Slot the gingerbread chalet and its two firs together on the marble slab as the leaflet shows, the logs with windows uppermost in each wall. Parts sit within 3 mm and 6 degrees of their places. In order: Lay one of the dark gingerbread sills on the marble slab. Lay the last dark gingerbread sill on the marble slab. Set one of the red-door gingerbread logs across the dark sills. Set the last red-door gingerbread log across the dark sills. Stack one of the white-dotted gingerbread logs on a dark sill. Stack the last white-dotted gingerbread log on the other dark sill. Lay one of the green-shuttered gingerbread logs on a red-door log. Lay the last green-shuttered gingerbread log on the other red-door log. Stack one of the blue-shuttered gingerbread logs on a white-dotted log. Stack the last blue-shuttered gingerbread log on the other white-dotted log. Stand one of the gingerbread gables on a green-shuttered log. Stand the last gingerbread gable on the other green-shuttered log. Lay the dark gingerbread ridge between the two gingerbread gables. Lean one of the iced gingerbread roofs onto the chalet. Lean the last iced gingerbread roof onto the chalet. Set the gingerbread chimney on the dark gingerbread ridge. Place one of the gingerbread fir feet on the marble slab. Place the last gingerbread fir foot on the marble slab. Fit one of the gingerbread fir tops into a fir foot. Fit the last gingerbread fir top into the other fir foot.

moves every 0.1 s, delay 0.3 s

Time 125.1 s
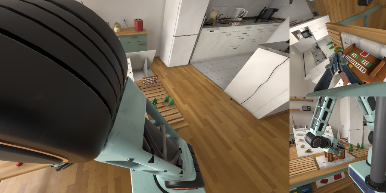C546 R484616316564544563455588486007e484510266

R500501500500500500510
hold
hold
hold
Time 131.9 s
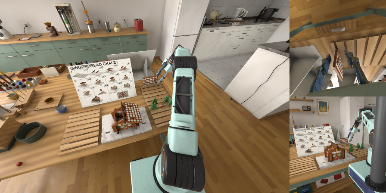C546 R530629434454589504529519406056e542552347

R500500499500500500460
R500500499500500500460
R500500500500500500467
hold
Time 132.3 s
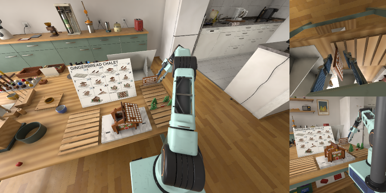C546 R530630434454589504529519406040e542552347

hold
hold
R500498500
R500490500
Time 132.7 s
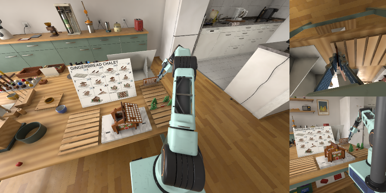C546 R530630434454589504529519406007e542552347

R500479500
R500467500
R499459498499501500500
R496454493496504502500
R492453487494506504500
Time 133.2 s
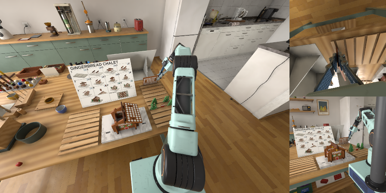C546 R530625434455589504529519406007e542550346

R490459482492509505500
R487467479490511506500
R487475477488512507500
R487480477488512507500
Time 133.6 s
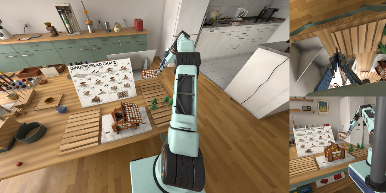C546 R528604430452588502522515404007e542543342

R487484478489511506500
R486486477488511506500
R487488477488512506500
R487489477488512507500
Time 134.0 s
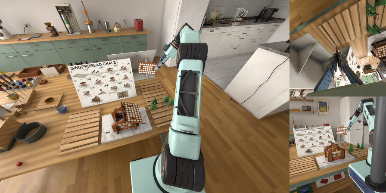C546 R522593420444583498503499400007e541533335

R487490477489512507500
R487492477489512506500e493482483
R486493476489511506500
R485494477489511506500
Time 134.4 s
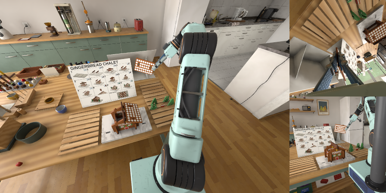C546 R516588410435576495485481403007e539524327

R489495480491509505500
R492497485494505503500
R495498492497502502500
hold
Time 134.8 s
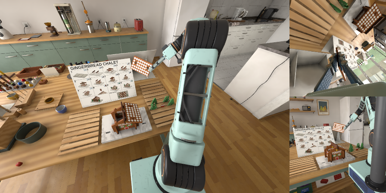C546 R510585400428570496471464411007e537517319

hold
hold
B499501500
B496504500
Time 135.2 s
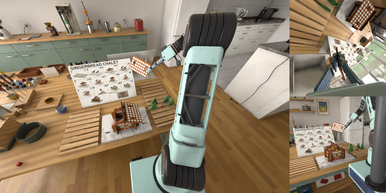C546 R508585397427568495469460414007e536516318

B489509500
B480516500
B472523500
B466528500
B462531500
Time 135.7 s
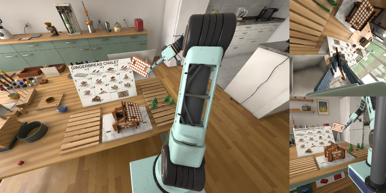C546 R508585397426568495469460414007e536516316

B459533500
B460533500
B461532499
B462531499
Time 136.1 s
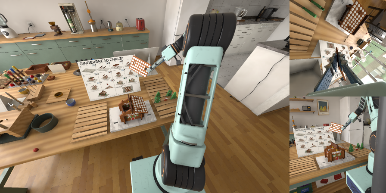C546 R508585397426568495469460414007e536516318

B466527500
B472523500
B480517500
B487511500
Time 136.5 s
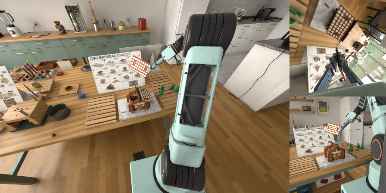C546 R508584397427568495469460414007e535516316

hold
hold
hold
hold
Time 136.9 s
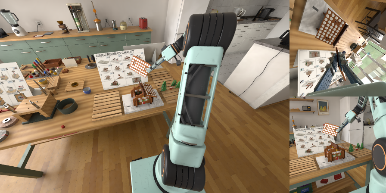C546 R509584397427568496469460414007e537516318

hold
hold
R495501492498502501500
R490503483496504502500
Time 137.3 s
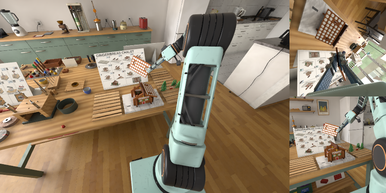C546 R508584397427568495469460414007e536516318

R485506476494507504500
R483509474491510506500
R483511474489512506500
R484511475488512506500
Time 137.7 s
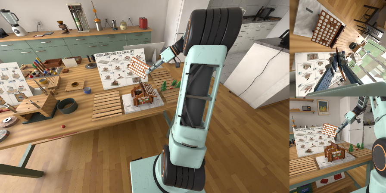C546 R505586390424565497465454418007e535512312

R485511477488512506500
R486511479488511506500
R487512479489511506500
R487512479489512506500
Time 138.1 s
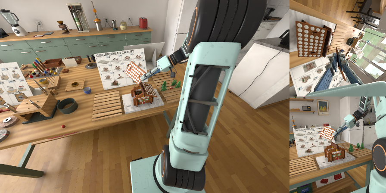C546 R497591379418557501456438436007e534508305

R487512479489512506500
R488513480488512507500
R489515481488512507500
R490516482489512506500
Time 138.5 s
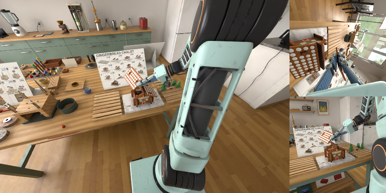C546 R491597370414550508452424456007e533506299

R491518483490511505500
R494521485491510505500
R500519492494506503500
R504514498
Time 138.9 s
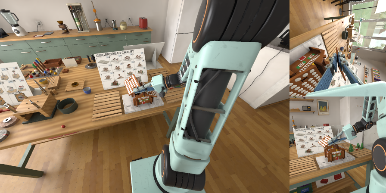C546 R487604362412544516454414479007e533505298

R504508500
hold
R500500500500500500500
hold
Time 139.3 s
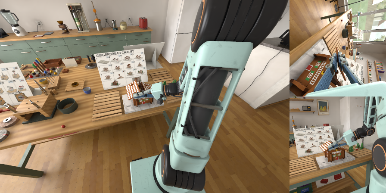C546 R487610360411542519455412486007e534507302

hold
hold
hold
R501499501
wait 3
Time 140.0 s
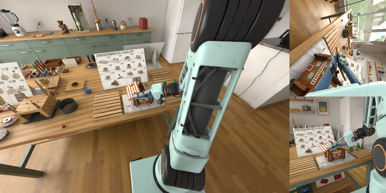C546 R487611360411542518455412487007e534507302

R503507501
R505513502
R505512502500501500500
R504507501
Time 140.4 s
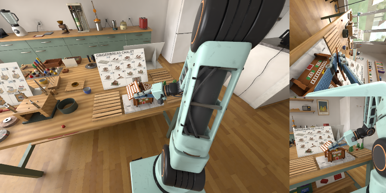C546 R488612360411542518455412487007e534507303

R503504500
R502504501
R502504501
R502504500
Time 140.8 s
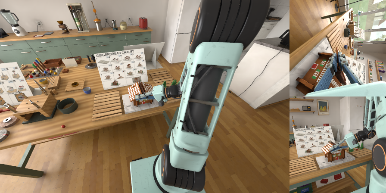C546 R490615361412543519455412487007e535509307

hold
hold
hold
R500501500499500500510
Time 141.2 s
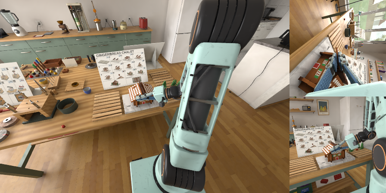C546 R491617361411542519455412487007e536510308

hold
R500500500500500500500
hold
R504498497
R511496491
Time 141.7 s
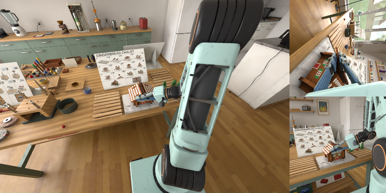C546 R491617361411543519455412488017e536510308

R520493486501499499503
R529490484502497498500
R534489488503493496500
R535491498505489494500
